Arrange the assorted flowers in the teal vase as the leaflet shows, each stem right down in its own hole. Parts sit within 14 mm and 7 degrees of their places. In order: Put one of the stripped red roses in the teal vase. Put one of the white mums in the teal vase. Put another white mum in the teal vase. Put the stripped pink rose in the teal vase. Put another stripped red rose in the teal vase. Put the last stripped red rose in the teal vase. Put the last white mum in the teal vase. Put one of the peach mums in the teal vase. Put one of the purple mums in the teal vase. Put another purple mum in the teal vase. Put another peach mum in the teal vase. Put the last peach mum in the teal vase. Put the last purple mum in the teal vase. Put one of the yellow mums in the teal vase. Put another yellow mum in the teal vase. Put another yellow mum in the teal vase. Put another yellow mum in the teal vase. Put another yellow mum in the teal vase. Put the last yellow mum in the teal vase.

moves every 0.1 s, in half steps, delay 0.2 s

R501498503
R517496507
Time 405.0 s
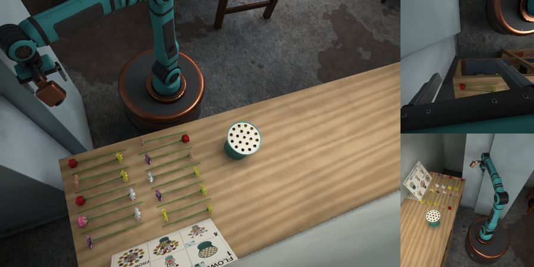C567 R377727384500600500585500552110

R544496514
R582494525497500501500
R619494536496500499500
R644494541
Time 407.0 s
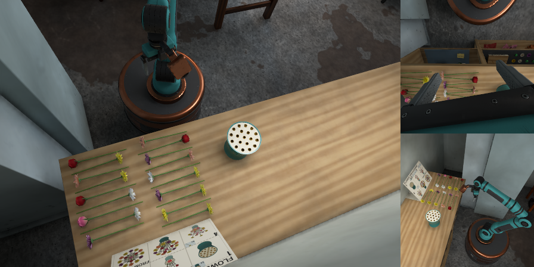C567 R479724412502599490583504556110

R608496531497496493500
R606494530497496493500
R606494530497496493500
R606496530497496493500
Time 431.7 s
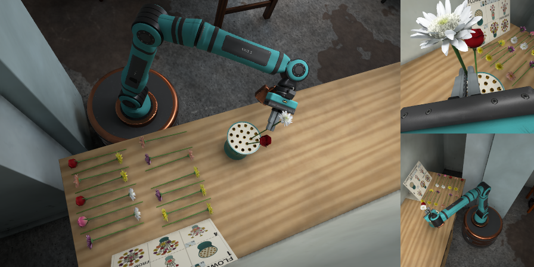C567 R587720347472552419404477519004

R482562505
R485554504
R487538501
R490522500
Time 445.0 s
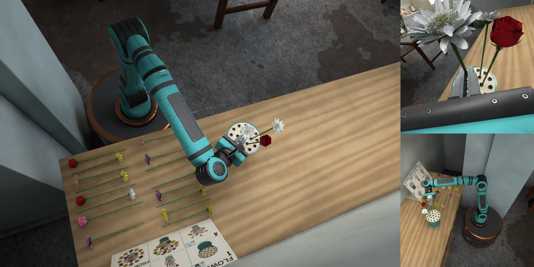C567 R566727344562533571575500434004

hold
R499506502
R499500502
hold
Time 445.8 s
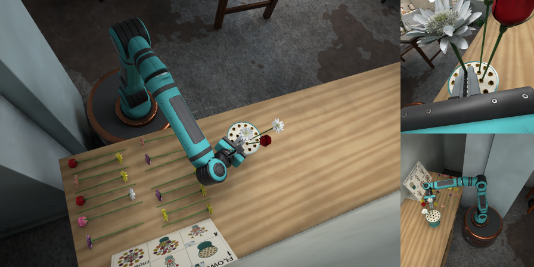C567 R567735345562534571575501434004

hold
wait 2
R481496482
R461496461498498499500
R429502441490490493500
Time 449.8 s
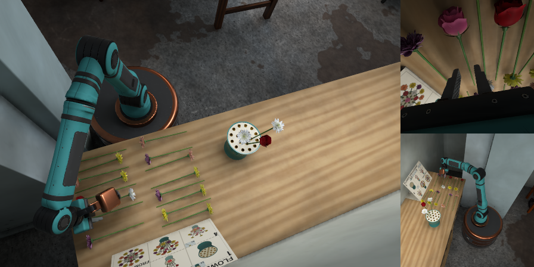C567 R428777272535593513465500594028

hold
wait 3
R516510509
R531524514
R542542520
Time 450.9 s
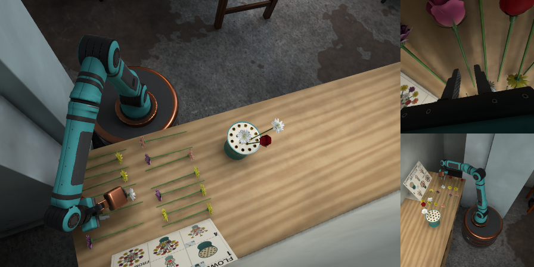C567 R434783274535593513465500594028

R510522507
hold
hold
hold
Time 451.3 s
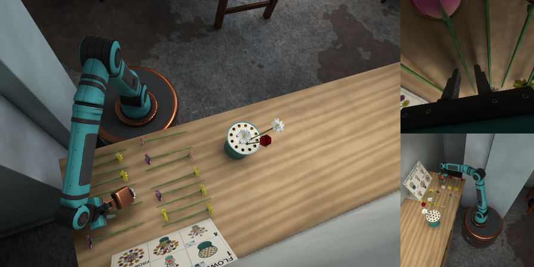C567 R437790276535593513465500594028

hold
R502498501498500499478
hold
hold
R501496503
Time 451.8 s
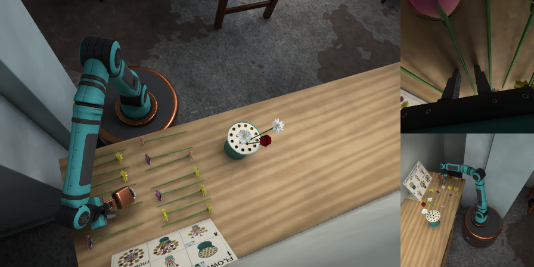C567 R438790276535593513465500594027

hold
hold
R501470503
R502442504500498500500
R519416515495494504500
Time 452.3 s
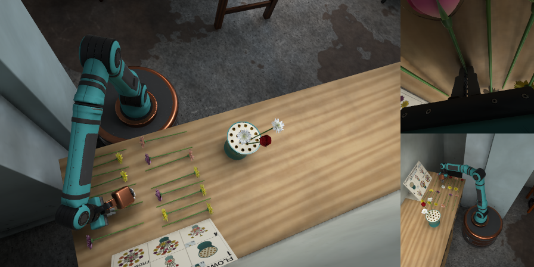C567 R438790276536593513465500594004

R539406527488488506500
R570402551478480511500
R590402570471474514500
R606406586466470518500
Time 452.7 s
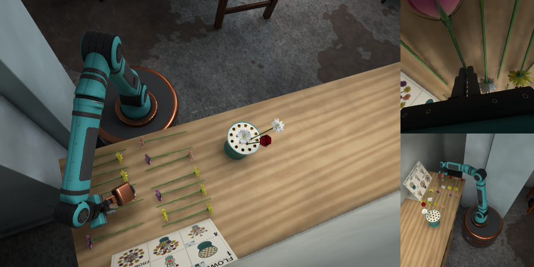C567 R440780277534593512462502593004

R614410591462466520500
R620418593459466520500
R622420594459464520500
R625424594459464520500
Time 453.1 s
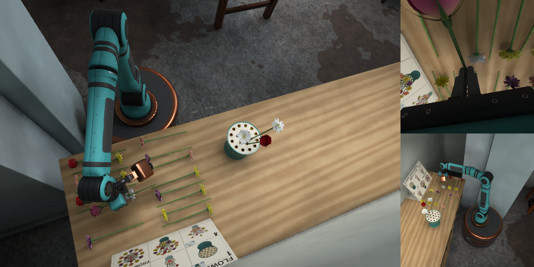C567 R456765289524597499447513584004

R625424594459464520500
R626424595457464519500
R626426595459464518500
R628426593459464518500
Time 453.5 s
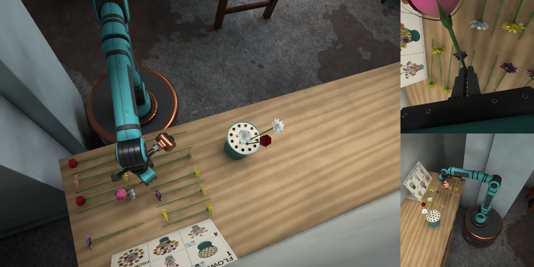C567 R476752304513597480429523567004

R626428592460464519500
R625428589461464517500
R624428588463464515500
R622430587463464515500
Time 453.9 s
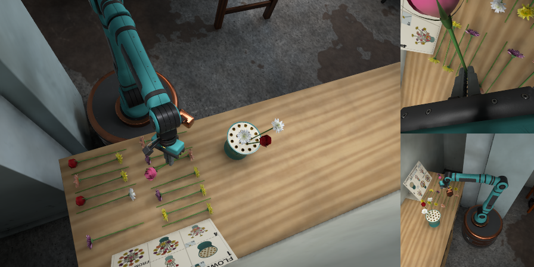C567 R497741319508591460415527545004

R623430585463464515500
R626430585460462516500
R631428586460462516500
R638430586460460516500
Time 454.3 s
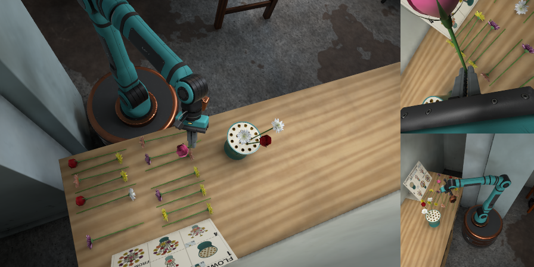C567 R517730333509582443406525521004

R647434582457460516500
R658442570454460517500
R664452555454462517500
R659474527458464515500
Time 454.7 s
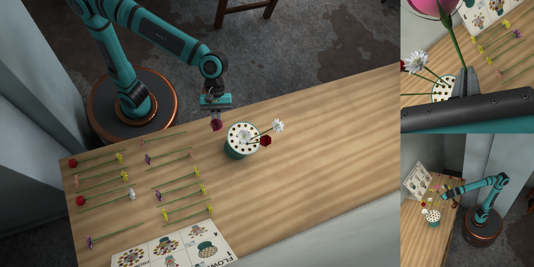C567 R539718347516568428402518495004

R641494503462468513500
R602516490473478508500
R562532487482486505500
R527528492
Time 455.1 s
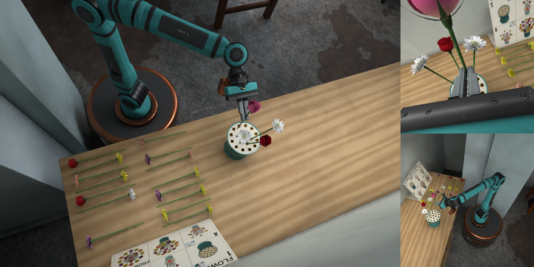C567 R565713353526551418404504472004

hold
R501504498
hold
hold
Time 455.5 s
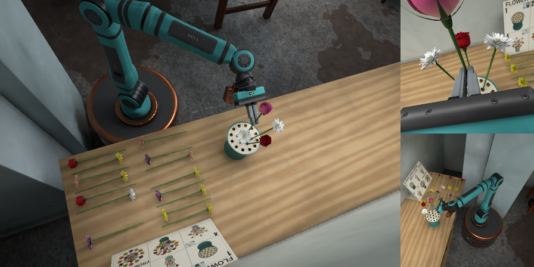C567 R573717351530545416406500466004

hold
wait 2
R494498498
hold
hold
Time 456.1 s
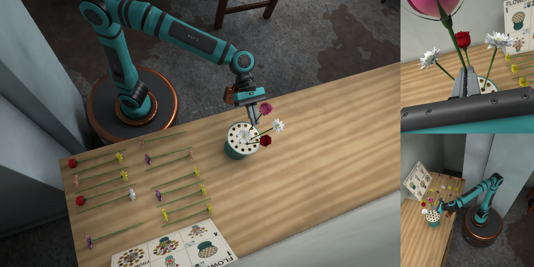C567 R573718351530545416406500466004

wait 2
R497502501
R498510499
R498522499
R498534499
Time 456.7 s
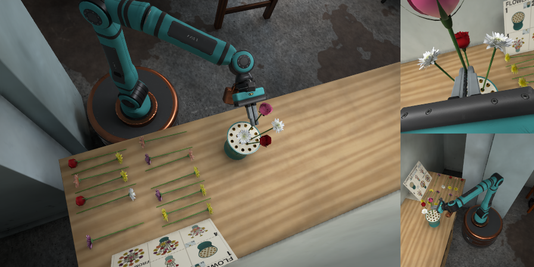C567 R573718351530545416406500466004

R499548502
R499560502
R499566502
R497562501
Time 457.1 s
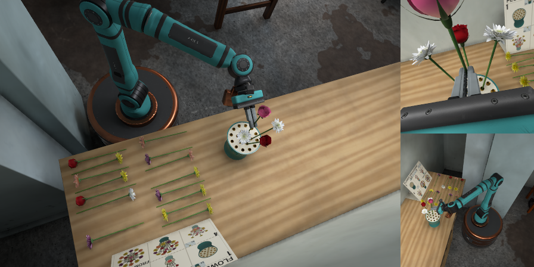C567 R573723350530545416406500466004

R496548502
R496532502
R497516501
R497506501
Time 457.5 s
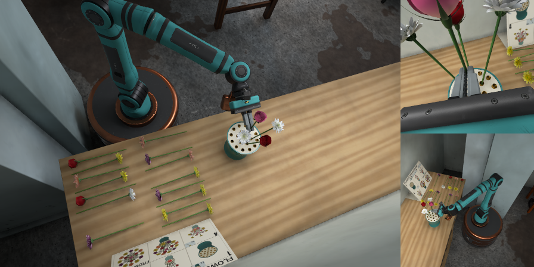C567 R573733351530545416406500466004

hold
hold
hold
R497498501500500500524
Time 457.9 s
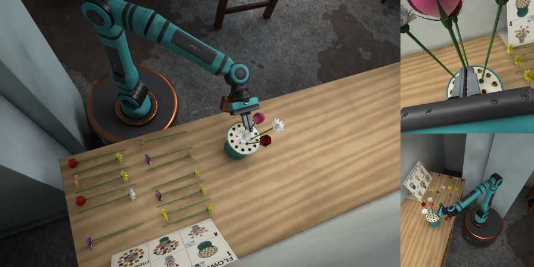C567 R573736351530545416406500466004

hold
hold
hold
hold
hold
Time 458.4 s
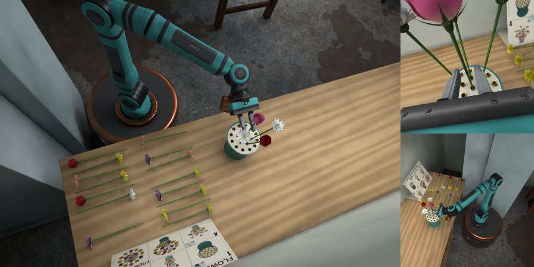C567 R573736351530545416406500466028

hold
R497496505
R489490526
R474486548501502498500
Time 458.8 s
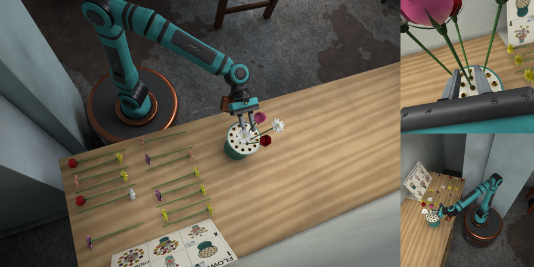C567 R573736351530545416406500466028

R432492543513510495500
R386502521526522491500
R354516486536530486500
R338528461542536485500
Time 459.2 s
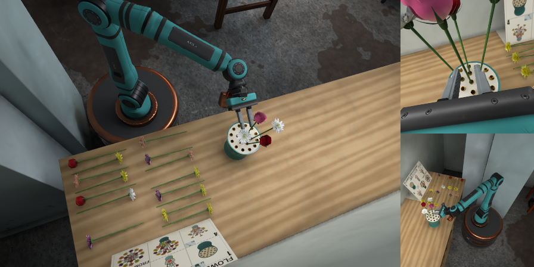C567 R569735356529546416405501468028

R336534442543538484500
R339536434544540482500
R343536432543540484500
R347536433542538485500
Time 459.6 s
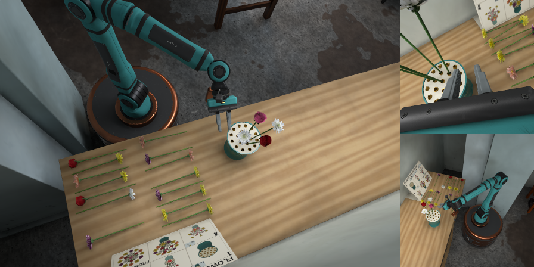C567 R548738353520559422402512484028

R353534435540538484500
R359532436537536485500
R365532438535536485500
R368532438535534485500
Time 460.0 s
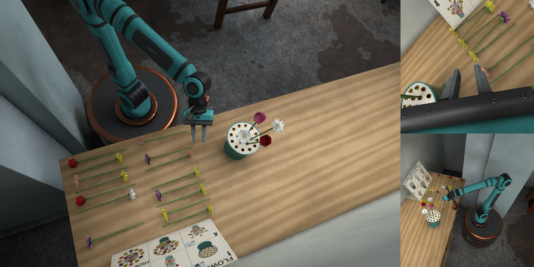C567 R520745340511577437404523512028

R370532439535534485500
R370530439535534485500
R370530439535534485500
R368532438535534485500
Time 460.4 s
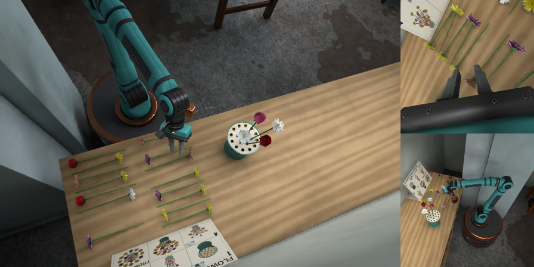C567 R498751330508588453411527536028

R365534435536534483500
R361534433536534483500
R356534430537536482500
R352536429538536480500
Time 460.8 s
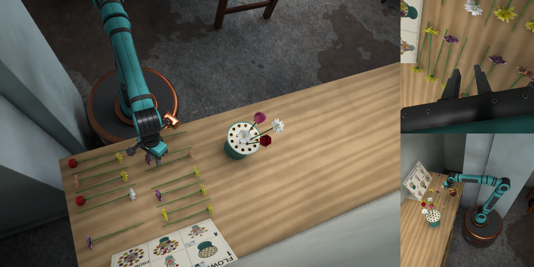C567 R477756320509595470422526557028

R349536427541536480500
R349538427541536480500
R349540427542536478500
R352540429539534478500
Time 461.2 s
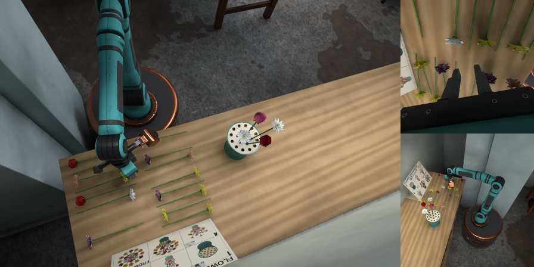C567 R454762309517598488438520576028

R364542433536532479500
R383544444533528481500
R422546461524520487500
R459546479515512493500
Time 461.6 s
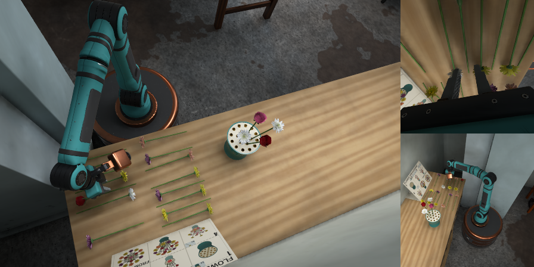C567 R430768297529596506456508589028

R487532494507506497500
hold
hold
R499500502
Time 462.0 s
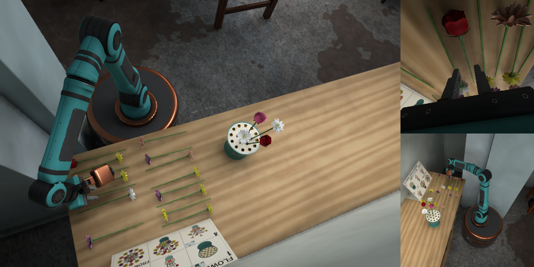C567 R421775292536592513464501593028

hold
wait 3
R504498505
hold
hold
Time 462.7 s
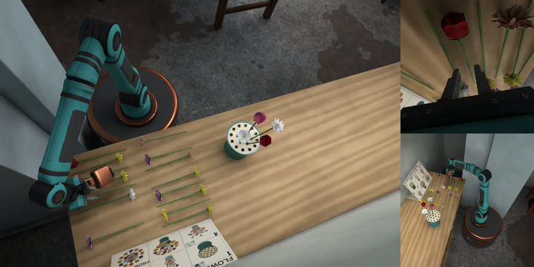C567 R420777291536592514465500594028

hold
hold
R507510505
R513526506
R519546508
